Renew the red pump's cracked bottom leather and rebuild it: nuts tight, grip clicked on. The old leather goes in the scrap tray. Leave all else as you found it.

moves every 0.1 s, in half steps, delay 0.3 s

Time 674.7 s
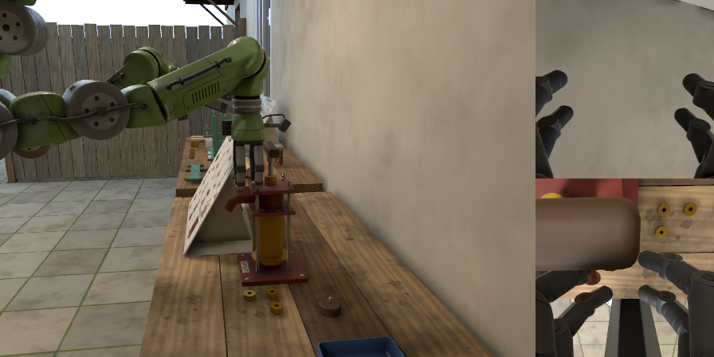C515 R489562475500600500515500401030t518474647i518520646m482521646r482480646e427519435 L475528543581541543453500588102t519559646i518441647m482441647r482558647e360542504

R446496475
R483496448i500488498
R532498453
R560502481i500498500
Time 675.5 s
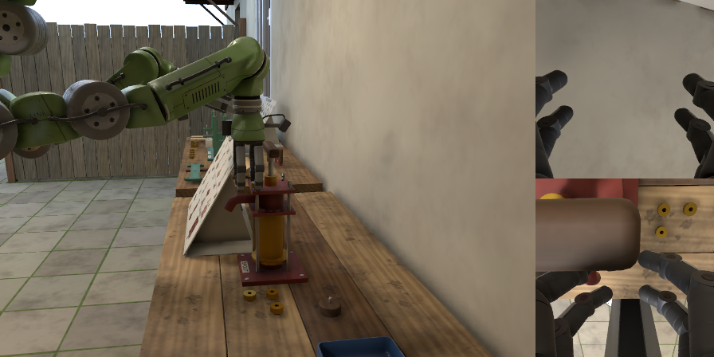C515 R489562474500600501515501401033t517471648i518520646m482521646r482480646e425519433 L475528543581541543453500588102t519559646i518441647m482441647r482558647e360542504

R439496506t500499500i500493499
R465494505i500486498
R489496505i500487498
Ri500496499
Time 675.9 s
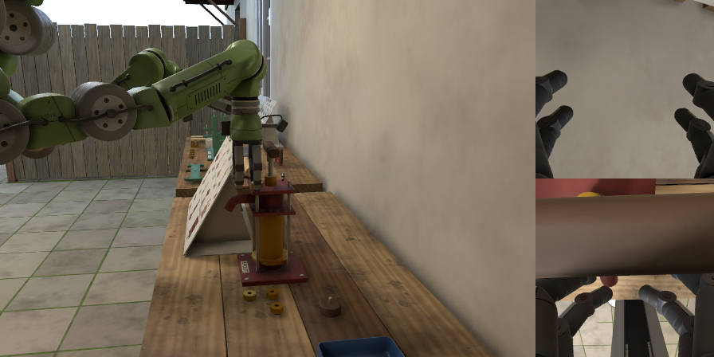C515 R484563480500600500514500401036t519480646i518532648m482521646r482480646e424520436 L478528542581541542453500589102t519559646i518441647m482441647r482558647e361542504

R507502495i500501500
R509500465
R516498437
R539498443i500506501
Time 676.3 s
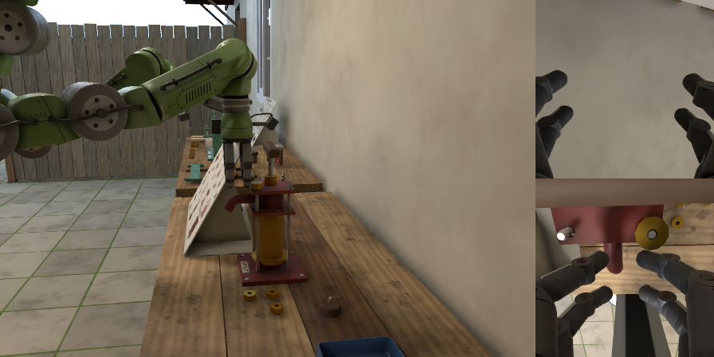C515 R481563482500600500514500401023t519479646i518518646m482521646r482480646e422520436 L476528543581541542453500588102t519559646i518441647m482441647r482558647e360542504

R555500475i500503501
R542500520t500504499
R509502551t501512497
R464502547t500509498i500499500
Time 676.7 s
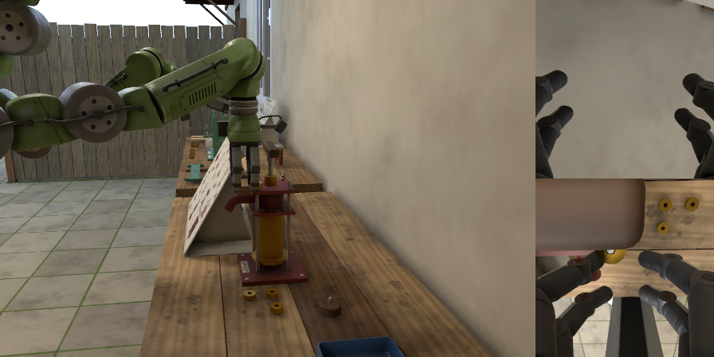C515 R486562473500600501515501401034t518471648i518521646m482521646r482480646e423520433 L476528543581541543453500588102t519559646i518441647m482441647r482558647e360542504

R438498516t500502500r500499501
R448498473t500499500i500492498
R485496444t500498500i500486497
R532498453t500499501i500493499
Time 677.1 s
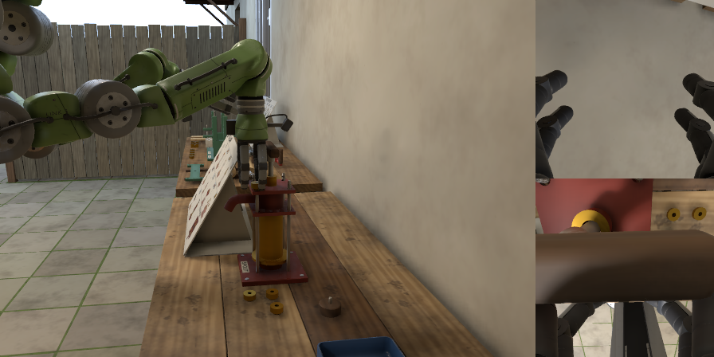C515 R487563480500600500514500401034t518481646i518531649m482521646r482480646e426519437 L478529543581541542453500589102t519559646i518441647m482441647r482558647e361542504

R560502481i500499500
R548502525t501502500
R513504549t502510497
R466502545t501507498i500501500
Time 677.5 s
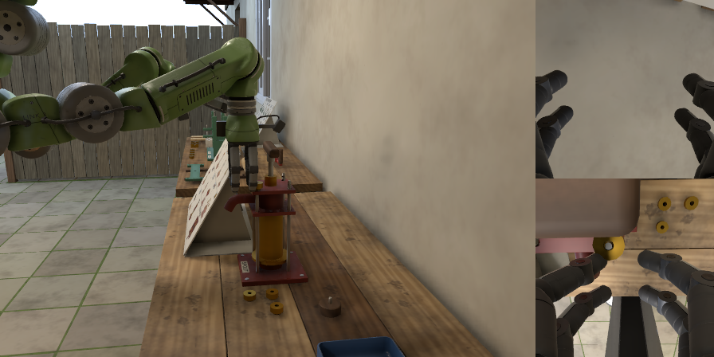C515 R485562473500600501515501401030t517473648i518519646m482521646r482479647e422520432 L475528543581541543453500588102t519559646i518441647m482441647r482558647e360542504

R436496520t500501500
R439498506i500493499
R465496505i500486497
Ri500487497
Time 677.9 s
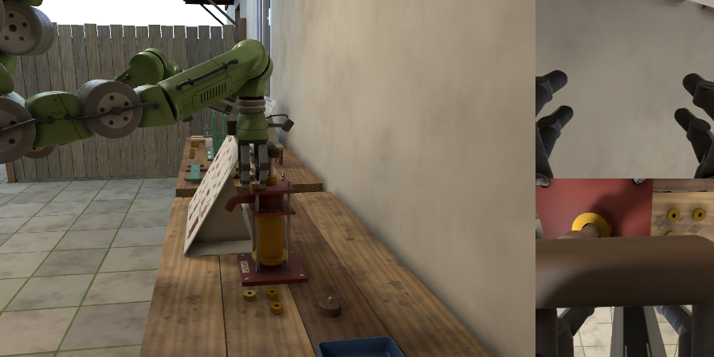C515 R488563480500600500514500401034t519480646i518531648m482521646r482479647e426519437 L478529543581541542453500589102t519559646i518441647m482441647r482558647e361542504

Ri500496499
Ri500501501
hold
R499500494
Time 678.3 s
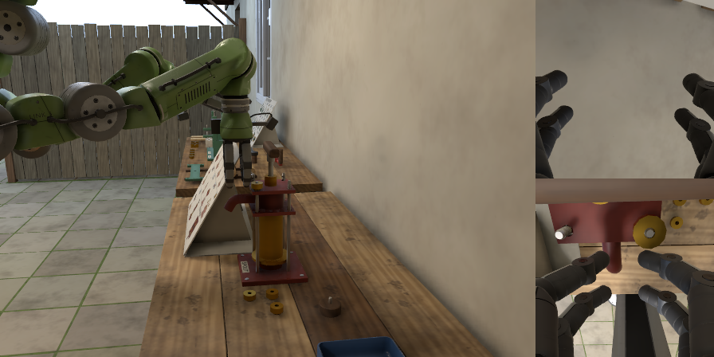C515 R481563481500600500514500401023t519480647i518519646m482521646r482479647e422520436 L475528543581541543453500588102t519559646i518441647m482441647r482558647e360542504

R501500492i500503501
Ri500504501
R502500496i500504501
Ri500505501
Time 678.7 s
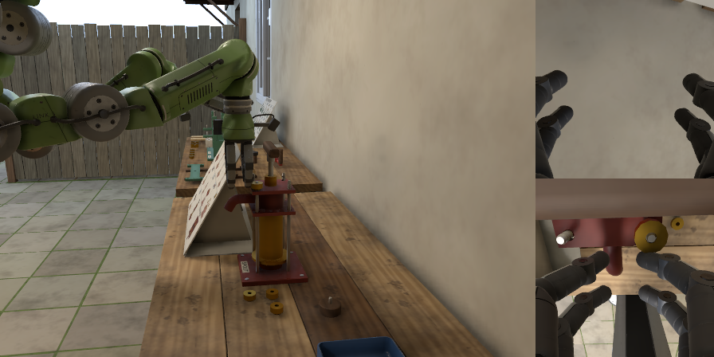C515 R481563481500600500514500401023t519480647i518518646m482521646r482479647e422520436 L476528543581541543453500588102t519559646i518441647m482441647r482558647e360542504

hold
R503500490i500505501
R507500463i500505501
R518498437i500505501
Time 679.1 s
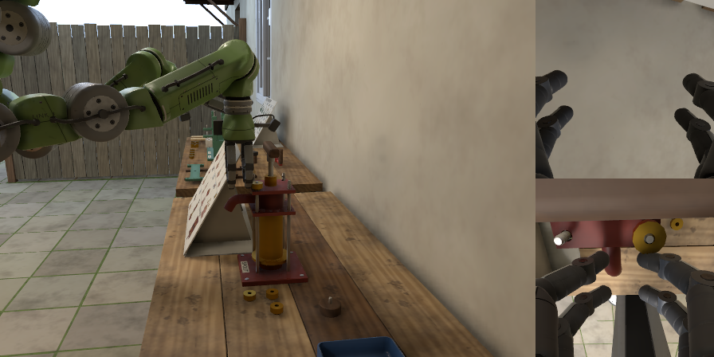C515 R482563481500600500514500401023t519480647i518519646m482521646r482479647e422520436 L476528543581541542453500588102t519559646i518441647m482441647r482558647e361542504

R541498448
R556500479i500498500
R542500520
R507502549t501514497
